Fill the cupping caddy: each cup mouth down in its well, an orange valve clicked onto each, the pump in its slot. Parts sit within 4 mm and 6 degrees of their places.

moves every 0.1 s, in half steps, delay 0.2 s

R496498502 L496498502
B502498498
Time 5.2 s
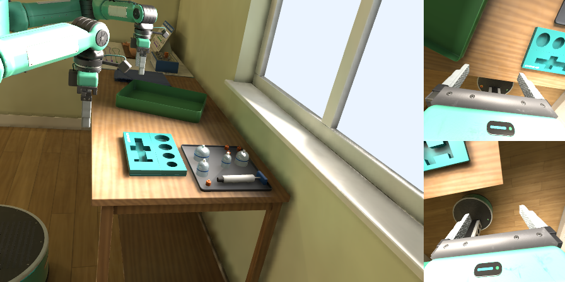C524 R433599475501600500528500404110e384560398 L443599616500600500529500404110e372557676

B509492491
B518484482
B526477474
L506502493 B533470466
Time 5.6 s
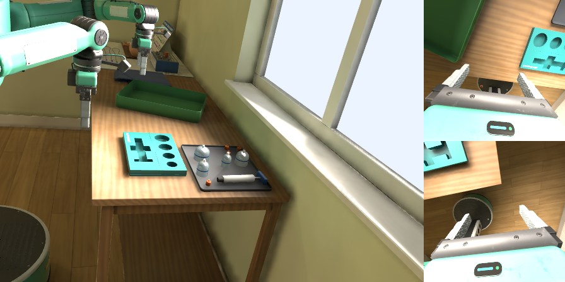C524 R433599474501600500527500404110e384560396 L445599614501600499528499404110e376557674

B539464460
R498498496 B542460456
B545457452
B546455451
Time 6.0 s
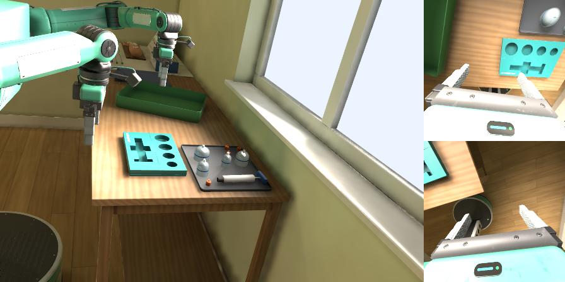C524 R445599449500600500516500401110e386560380 L473599587500600499516499401110e405557658

B546455451
B544458453
B541462457
B536467462
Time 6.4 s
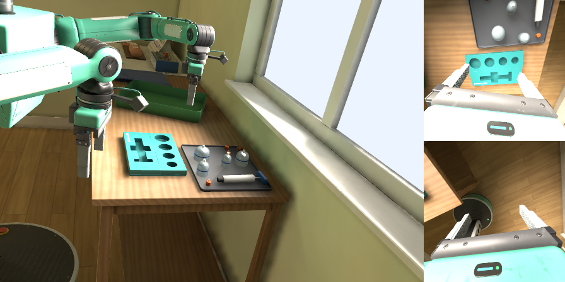C524 R454600414500600500501500400110e386560356 L502599547500600500501500400110e446557628

B529473469
B522479477
B514487486
hold
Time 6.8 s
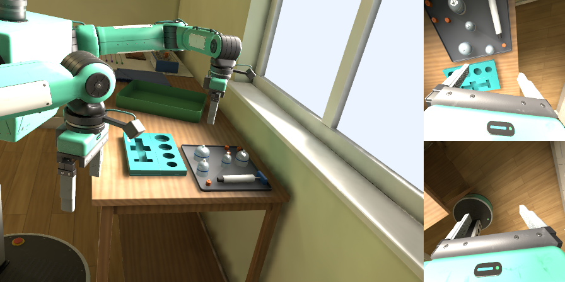C524 R457600389501600500490500401110e383560338 L520599516500600500490500400110e474557601

hold
hold
hold
hold
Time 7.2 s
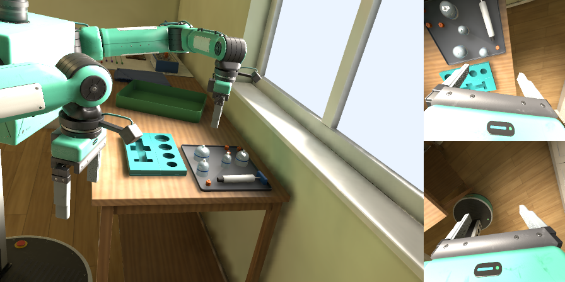C524 R457599386501600500488500401110e382560334 L522599512500600500489500401110e480557594

hold
hold
hold
L495498524
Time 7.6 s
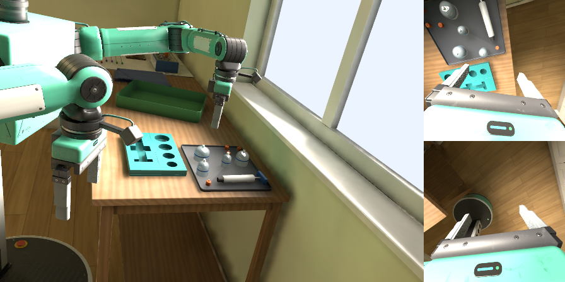C524 R458600386500600500488500401110e382560334 L522599511500600500489500401110e480557594

L493498546500500500464
R499498503 L489498574
L486500597
L485506615e451510585
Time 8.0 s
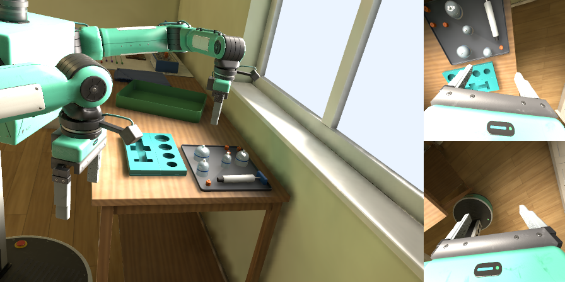C524 R458599386501600500488500401110e382560334 L521599518500600500489500401085e479558598

L484516619e446512583
L486542603
L489572583
L492588555
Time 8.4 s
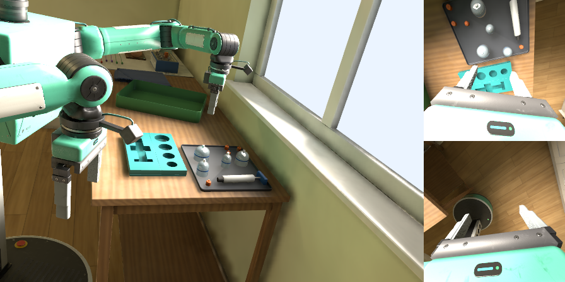C524 R458599386501600500488500401110e382560334 L519602542500600499489499401074e468560616

L494590533
L496578517
L497562508e500518500
L497544503
